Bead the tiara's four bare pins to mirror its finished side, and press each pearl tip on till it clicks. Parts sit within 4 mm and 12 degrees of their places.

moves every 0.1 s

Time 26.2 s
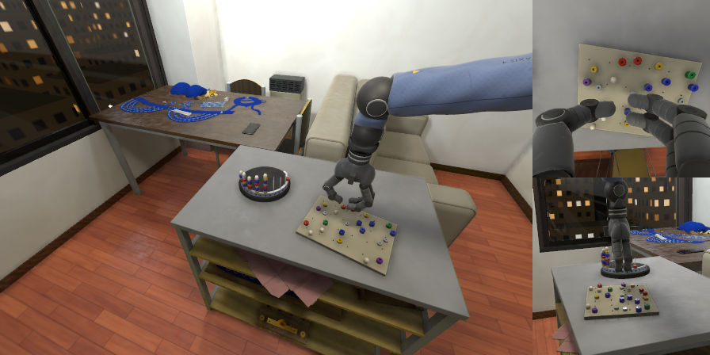C538 R568633379500600501587501451016t500480658i515518660m485518660e652513320

R535504460499508499500e534506466
R534505460499508500500e535510463
R533509461499507500500
R530518465499506500500
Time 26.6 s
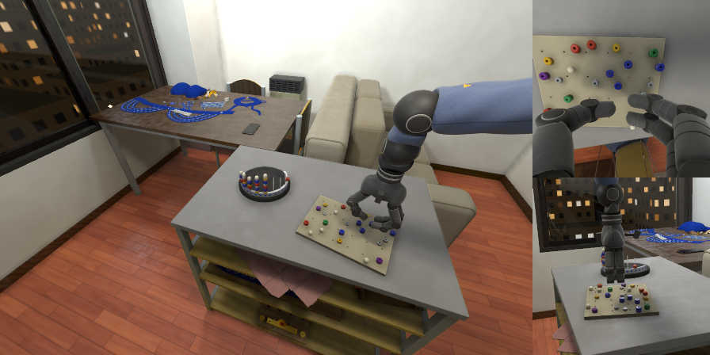C538 R582636362500600501581501441016t500480658i515518660m485518660e667516305

R524526472499504499500
R514527483499502499500
R505522493
R500512498
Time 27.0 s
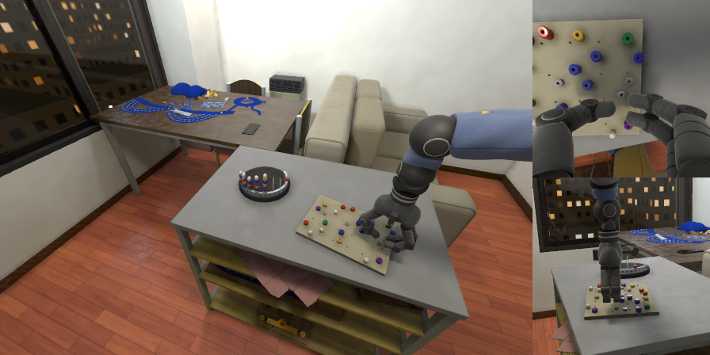C538 R589647354500600500579500438016t500480658i515518660m485518660e673524300

R499504499e501502500
Re500498499
hold
hold
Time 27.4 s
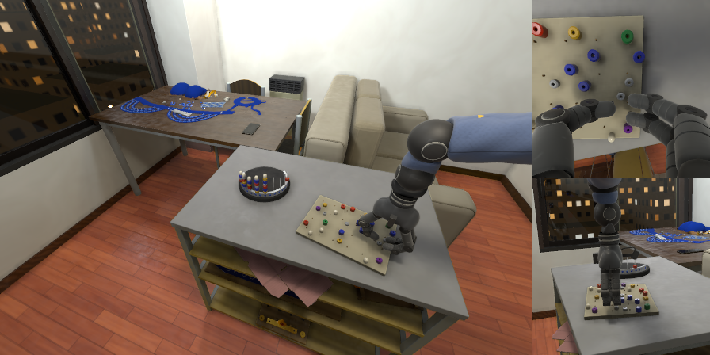C538 R590648354500600500579500438016t500480658i515518660m485518660e673524300

hold
R499502500501505500500
R498506501501509500500
R498509501500507500500
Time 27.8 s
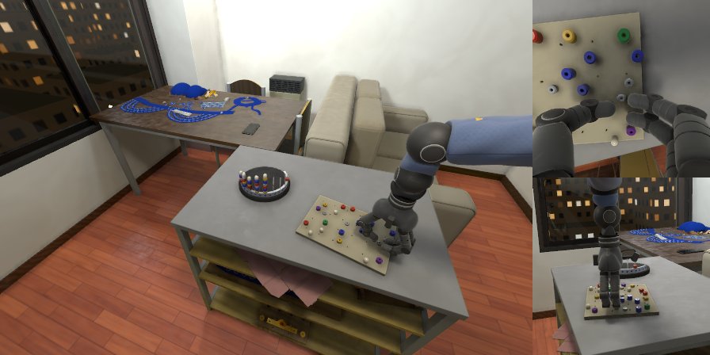C538 R589650355500600500574500432016t500480658i515518660m485518660e673525300

R499509500500504500500
R499506499
R499502499500501500500
hold
hold
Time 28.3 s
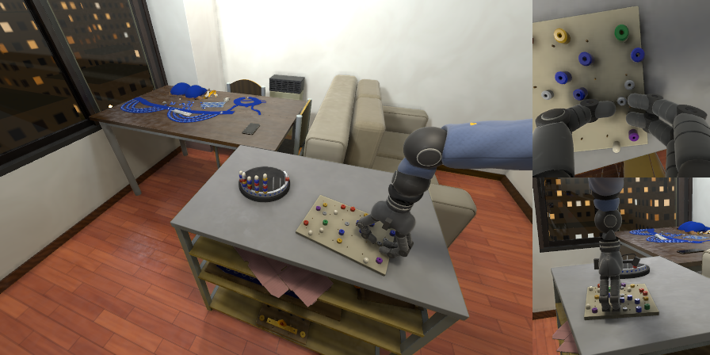C538 R589653355500600500572500430016t500480658i515518660m485518660e672527302

hold
Rt500505500i500495500m500495500
hold
hold
Rt500499500i500499500m500499500
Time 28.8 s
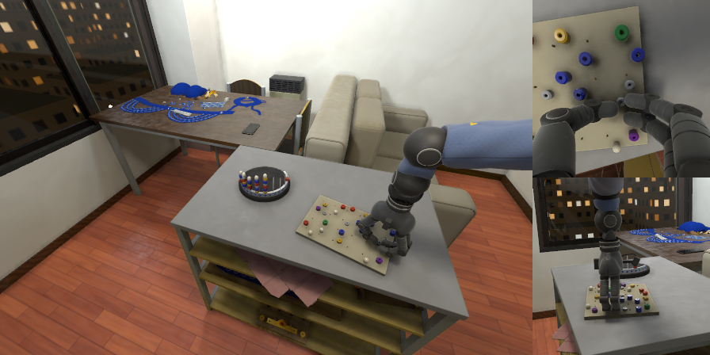C538 R589653355500600500572500430007t500485658i515514660m485514660e672527302

Rt500501499i500499499m500499499
Rt500503498i500497499m500497499
Rt500504498i500497499
Rt500504498i500496498m500497499
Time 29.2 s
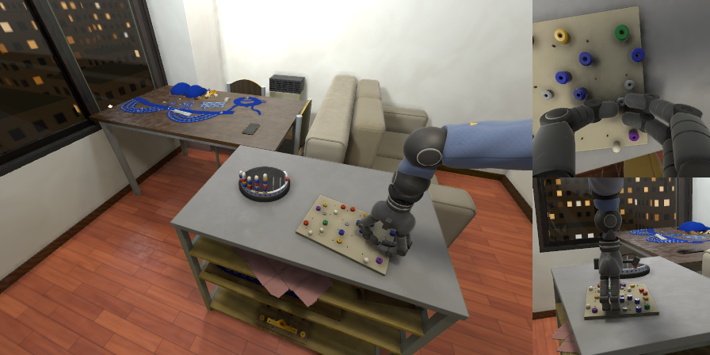C538 R589653355500600500572500430005t500485658i515514660m485511659e672527302

hold
Ri500495498
hold
R499496499m500499500
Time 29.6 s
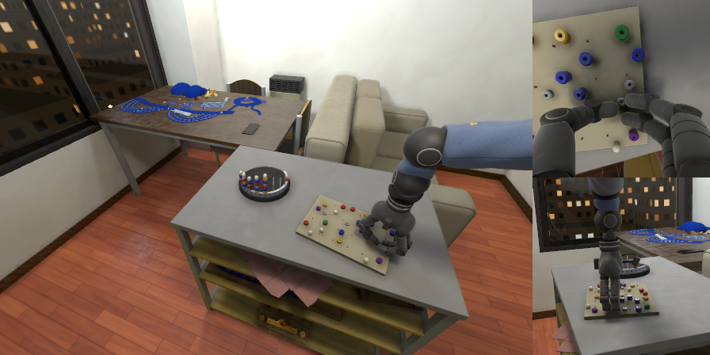C538 R589653355500600500572500430005t500485658i515514660m485510658e672527302

R499491499
R497481502
R493471506500499500500
R485466515500497500500e489481508
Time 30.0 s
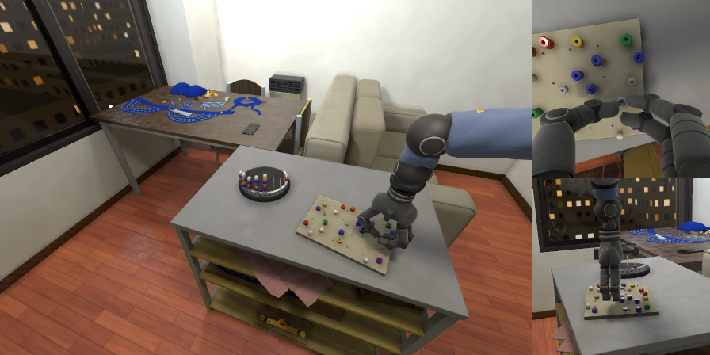C538 R587644357500600500572500431004t500485658i515514660m485510658e672524301

R475468526500494500500e478477521
R467475534500492499500
R462483539500491499500
R462490539500491500500
